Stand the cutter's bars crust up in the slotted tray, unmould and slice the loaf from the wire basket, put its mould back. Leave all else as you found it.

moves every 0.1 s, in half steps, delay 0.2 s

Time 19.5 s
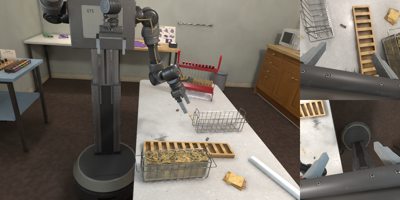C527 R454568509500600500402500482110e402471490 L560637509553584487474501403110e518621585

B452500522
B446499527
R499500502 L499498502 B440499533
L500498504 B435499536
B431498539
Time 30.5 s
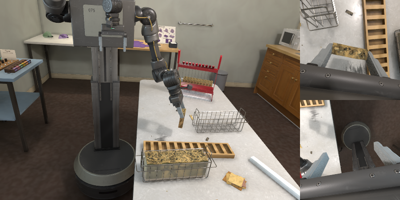C527 R453568517500600500402500482110e400471495 L556650505542590489474500404077e524619582

hold
hold
hold
hold
hold
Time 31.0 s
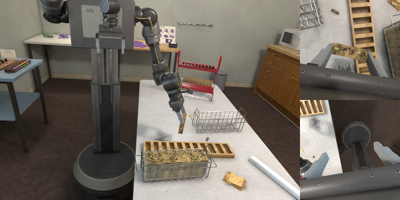C527 R452568511500600500401500484110e399471491 L555650497542590488472500404077e525619577

hold
hold
hold
hold
L535502489500500504500 B500500500
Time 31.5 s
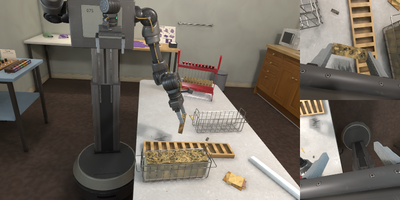C527 R452568511500600500401500484110e399471491 L555650496542590488472500404077e525619576

L572506475501498507500
L595506467502494505500
L599502467500488500500
L601498468499482497500
L599496472498480495500
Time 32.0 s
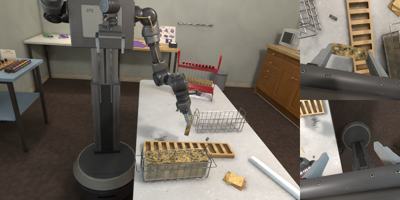C527 R452568511500600500401500484110e399471491 L569651492539591490474500403077e529616568

L599494472498480495500
L600498470498478495500
L600504470498478495500
L599512472498480495500
L599520476500482496500
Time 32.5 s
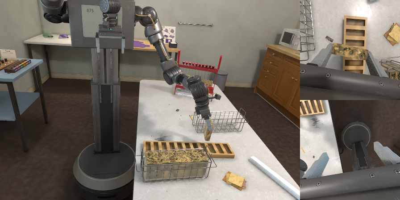C527 R452568512500600500401500484110e399471491 L594651484544590496492500400077e546605557

L594530482500486496500
L575536491500490496500
L555538495499494497500
L528524499
hold
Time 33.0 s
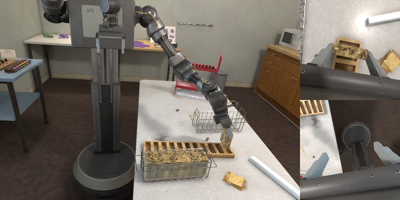C527 R452568512500600500401500484110e399471491 L616659479546589503505501400077e555593543

L500498500
hold
hold
L500502500
L498506499
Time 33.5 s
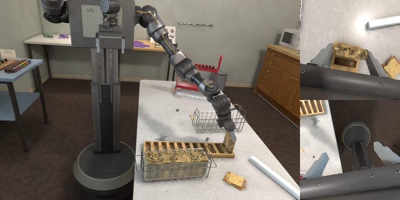C527 R452568512500600500401500484110e399471491 L618661479547588502505500400077e555592542

L498508499
L499508497
L498510499
L498510499
L500510500
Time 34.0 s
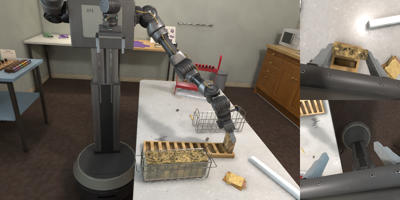C527 R452568512500600500401500484110e399471491 L618663479547588503505500400077e554591541

L501510498
L497510501
L497510501
L499510502
L500510500
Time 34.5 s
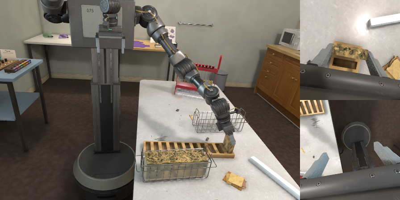C527 R452568512500600500401500484110e399471491 L618666479547588502505500400077e554591539

L500506500
hold
hold
hold
L498498499500500500519
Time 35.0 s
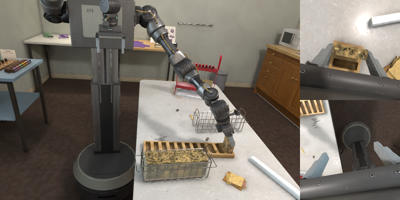C527 R452568512500600500401500484110e399471491 L618668479547588503505500400077e553590538

hold
hold
hold
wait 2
L497464501e514504525
L495426502
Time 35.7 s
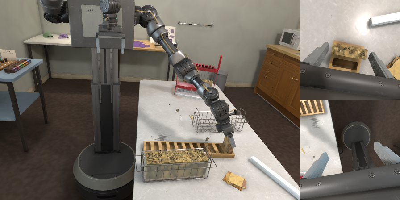C527 R452568512500600500401500484110e399471491 L618668479547588502505500400096e553590537

L484404505500502500500
L464408512499504502500
L436428529499510506500
L416454546500514509500
L406476556501518510500
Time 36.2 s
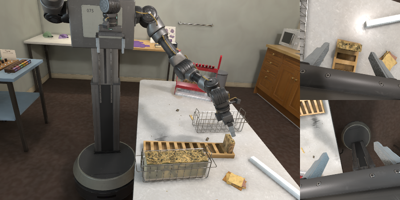C527 R452568512500600500401500484110e399471491 L611649481545589500501499400096e553597550

L402484561501518510500
L401488562501518510500
L401492565502520508500
L405494567504520505500
L406498570504522502500
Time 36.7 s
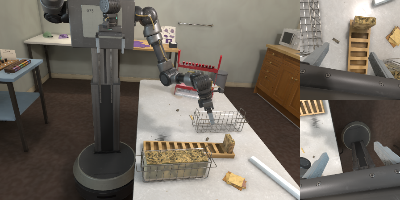C527 R452568512500600500401500484110e399471491 L587644496537592493485499401096e530615562

L411500572501524498500e390534548
L414504576500524496500
L418506581499526490500
L428508575498526487500
L455506551498518492500
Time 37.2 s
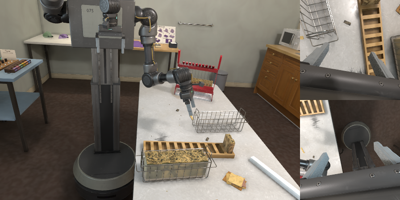C527 R452568512500600500401500484110e399471491 L565644514538591485465500406096e504623577

L482504520
L499502502
L502502496500500500500
hold
hold
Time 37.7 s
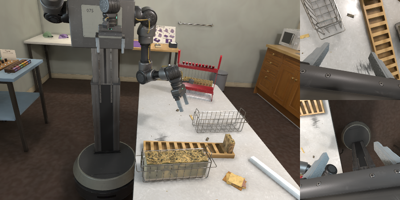C527 R452568511500600500401500484110e399471491 L559645520540590481458500409096e498623587

B498500501
L499500502 B491500505
B481500512
B471500518
B461499523
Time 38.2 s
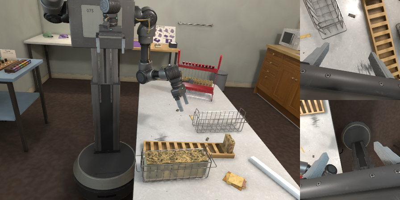C527 R453568514500600500402500482110e400471494 L560645525540590482459500409096e497623592

L500496509 B453499528
B445498532
B439498536
L499500502 B433498540
R499498506 B432498540
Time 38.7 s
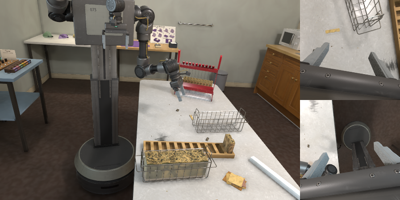C527 R455568543500600500404500472110e405471517 L560645565542590486469500405096e491623624

L498498504 B429497543
B427497545
B429497543
B432497540
B436498538
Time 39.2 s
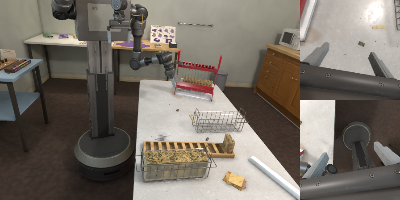C527 R453568584500600500409500458110e408471549 L553645622544590493484500401096e476623669

B441498534
B448498531
B456499527
B466499519
B476499514
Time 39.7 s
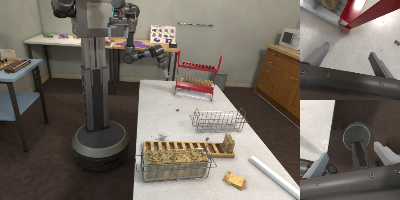C527 R446568616500600500415500447110e406471576 L541645666544590498496499400096e459623702

R501502489 L502502492 B486500509
hold
hold
R502502496
hold
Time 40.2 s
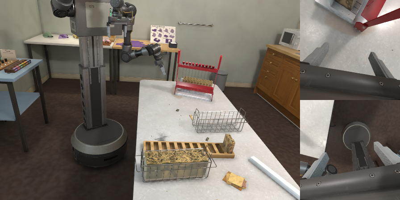C527 R444568622500600500417500445110e404471581 L538645674544590499499500400096e455623710

hold
hold
hold
hold
L542504518500512496500
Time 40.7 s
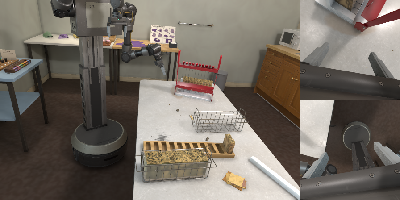C527 R444568622500600500417500444110e405471581 L538645675544590499499500400096e455623710

L583506540500522491500
L607506555500526491500
L607500555501524494500
L602486551501522498500
L597476543502520501500
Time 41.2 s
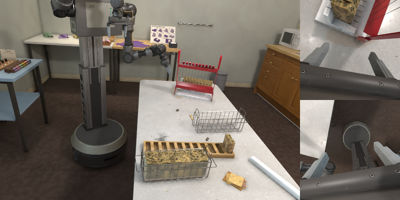C527 R445568622500600500417500444110e405471581 L557646684548587492483500401096e461623697

L594498523501516503500
L590524510501512503500
L554530504
L520512501
hold
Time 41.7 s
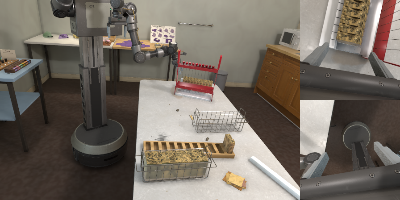C527 R445568622500600500417500444110e405471581 L579648689545588486470499404096e483618691

L497496496503500499500
hold
hold
hold
hold
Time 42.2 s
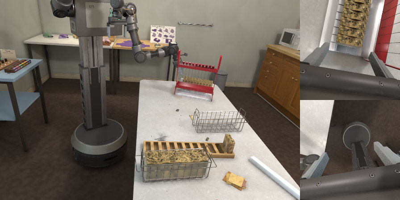C527 R444568622500600500417500444110e405471581 L579648689545588487470501404096e483619693

hold
hold
L500500500
hold
L501500503
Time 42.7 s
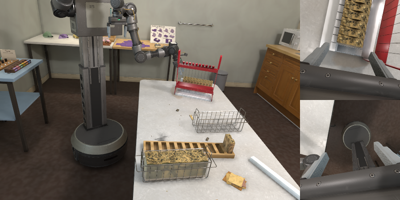C527 R444568622500600500417500444110e405471581 L579648689545588487471500404096e483619693

hold
hold
L514524494e507500542
L529550488e514500576
L538568489e522496582
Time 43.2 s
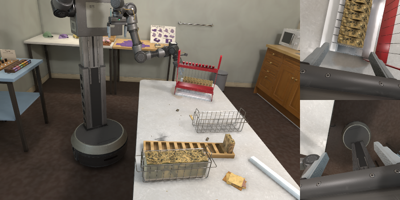C527 R444568622500600500417500444110e405471581 L580649689545588487471500404096e484619695

L534564491e522492555
L522540494e516492529
L506514497
L499500497
hold
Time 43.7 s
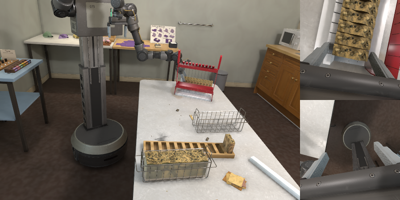C527 R445568622500600500417500444110e405471581 L587661687545589487471500404096e488617708

hold
L502500501500500500470
hold
hold
L498500499
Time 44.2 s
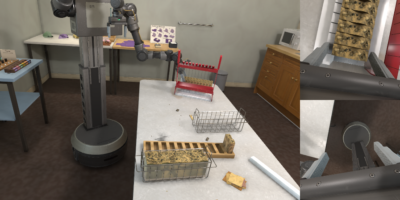C527 R445568622500600500417500444110e405471581 L587661687545588487471500404085e488617708

hold
hold
hold
hold
L496462500
L490424501
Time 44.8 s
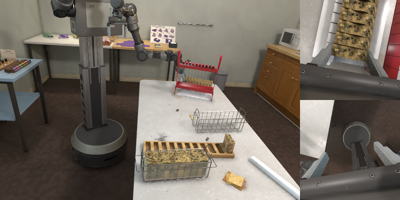C527 R445568622500600500417500444110e405471581 L587661687545588487471500404077e488617708

L479398505
L460402506500496500500
L432442500501484503500
L407486491501472507500
L394522482501466507500
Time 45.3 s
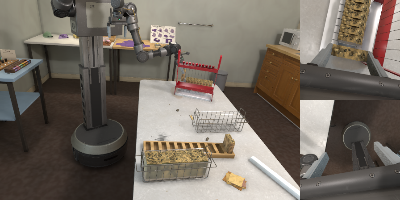C527 R445568622500600500417500444110e405471581 L579642687545589488474500403077e485617689

L396532474502466505500
L395528466501470503500
L396516462499474502500e443504590
L393510454497476501500e459498571
L400508453499478502500e476496557
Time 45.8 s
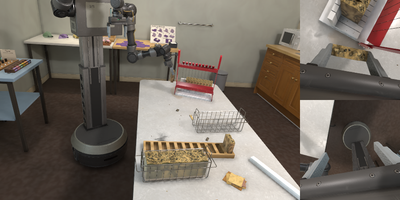C527 R445568622500600500417500444110e405471581 L553648681543590502502501400077e465622710

L434506467e489498533
Le493500508
hold
L500500500
hold
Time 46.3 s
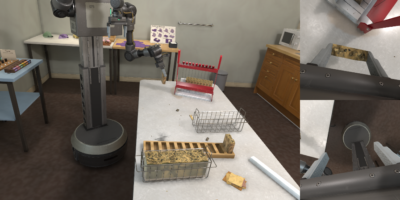C527 R445568622500600500417500444110e405471581 L539649674542591505512500401077e462622718

B502500498
B509500492
B520500483
L502500496500498500500 B531499474
L503500490 B541499465
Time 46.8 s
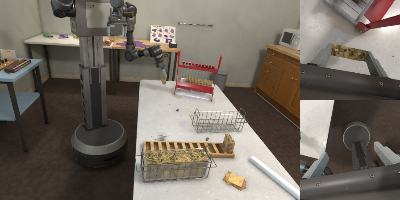C527 R445568619500600499416500446110e405471578 L541649669542591504509500400077e465622713

B549498459
B557498454
R496500498 L499498497 B563497448
B568496444
B570496442
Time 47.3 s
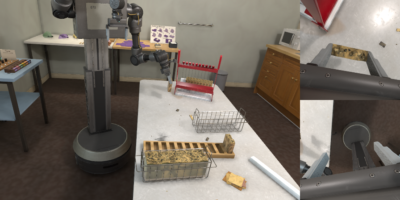C527 R448568584500600500408500461110e402471554 L551649617542591497493500400077e482622679

B571496444
B570496444
B567497447
B564497450
B556497455
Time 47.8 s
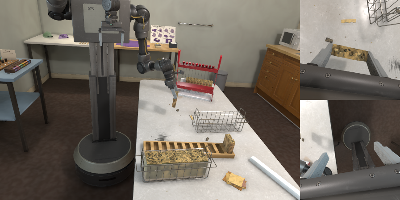C527 R445568545500600500402500479110e393471523 L552649559541591490475500403077e497622628

B549498459
B540498469
B531499476
B520499485
L501498507 B509499494
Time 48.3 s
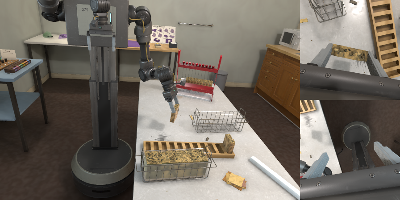C527 R438568518500600500400500493110e383471503 L546649517539591484462500408077e501622593

L501498510
hold
R500498504
hold
hold
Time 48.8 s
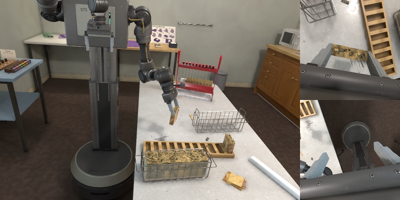C527 R437568517500600500400500494110e382471501 L546649515539591483461500408077e501622591

hold
L500498500
hold
hold
hold
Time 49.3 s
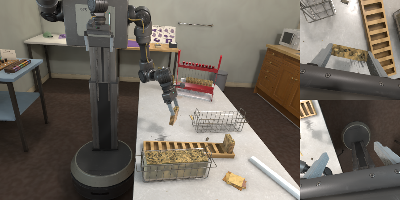C527 R437568517500600500400500494110e382471501 L545649514539591483461500408077e501622591

L536506476500484500500 B500500500
L575512454499470497500
L598514441499462497500
L598514441498464499500
L596510440498466499500
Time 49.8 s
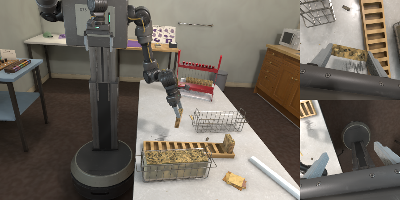C527 R437568517500600500400500494110e382471501 L557651507542590490477500403077e514619583

L591506440499468497500
L590504439499470497500
L592502438499474497500
L593496437499482497500
L593492437499492497500
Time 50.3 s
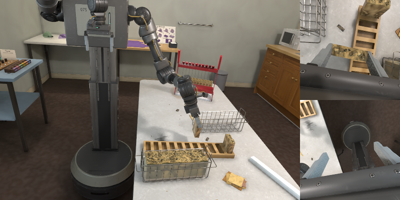C527 R437568517500600500400500494110e382471501 L581654492545589502504500400077e534609563

L593504441499500497500
L589520453499506497500
L572538471
L553544486
L527530496
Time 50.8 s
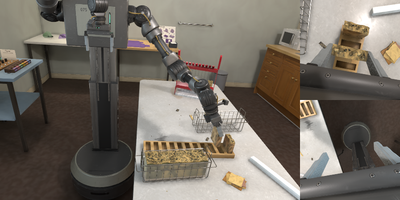C527 R437568516500600500400500494110e382471501 L604657479546588503506500400077e546594545

L510510499
hold
hold
hold
hold
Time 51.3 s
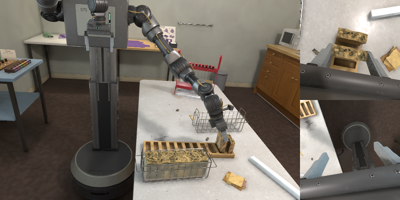C527 R437568517500600500400500494110e382471501 L608661478547588503506500400077e547591542

hold
L498500499
L496498498
hold
hold
hold
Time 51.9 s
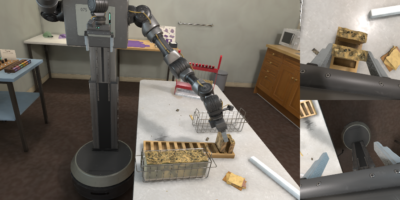C527 R437568517500600500400500494110e382471501 L607662478546589503506500400077e547591542

L500500500
L502504501
L501506503
L501508503
L501510503
L502510501
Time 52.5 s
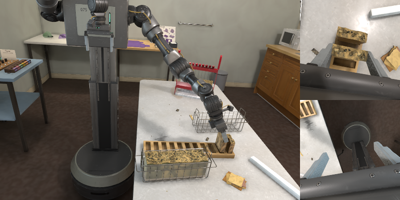C527 R437568517500600500400500494110e382471501 L608663478546589503506500400077e547591541

L500510500
L498510499
L497510501
L499510502
L500510500
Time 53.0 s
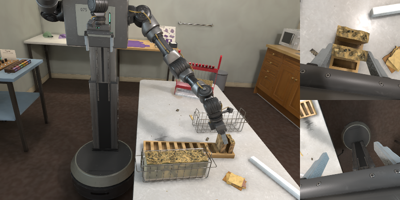C527 R437568517500600500400500494110e382471501 L608666478546589503506500400077e546590540

L500510500
hold
hold
hold
hold
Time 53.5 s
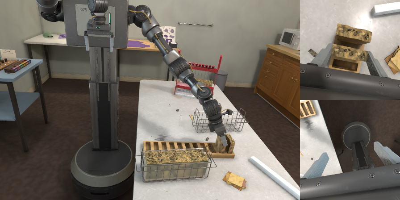C527 R437568516500600500400500494110e382471501 L608668478546589503506500400077e545590538

hold
L500500500501500498518
hold
L498500499
hold
hold
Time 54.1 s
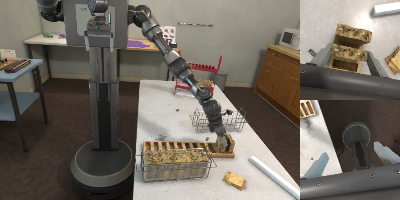C527 R437568517500600500400500494110e382471501 L608668478547588503506500400094e545590538

hold
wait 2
L497464501499500502500e516502525
L493426501e519508544
L483402507498502499500e514518553
L465408515500506500500
